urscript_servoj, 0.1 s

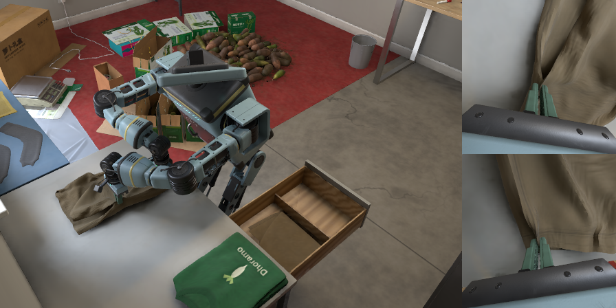R joints 115 9 -108 117 80 -74 112, 321 13 208, 0 0 -100, -2 -100 0, 6. L joints 110 10 -96 78 84 -81 68, 540 4 233, 4 -1 -100, -2 -100 1, 6. Torso joints 413. Base. Camera 962 1162 1558, -50 -55 -68, -75 66 2
servoj([2.0046, 0.1497, -1.8892, 2.0502, 1.3957, -1.2952, 1.9475]) # right
rq_move(242) # right
servoj([1.9241, 0.1683, -1.6677, 1.3569, 1.4604, -1.4178, 1.1802]) # left
rq_move(241) # left
set_torso([0.413])
set_base([0.000, 0.000, 0.0000])

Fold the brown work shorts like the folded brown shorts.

servoj([2.0061, 0.1500, -1.8877, 2.0511, 1.3978, -1.2960, 1.9474]) # right
rq_move(200) # right
rq_move(238) # left
set_base([0.000, 0.000, -0.0001])
